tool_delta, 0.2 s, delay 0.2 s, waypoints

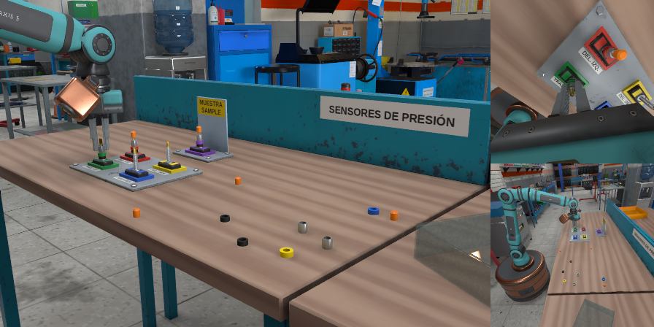R -336 239 1129, 0 100 0, 97 -1 22, 13. Camera 296, -1 25 97, 100 2 0

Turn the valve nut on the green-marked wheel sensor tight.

R500500501500500514487
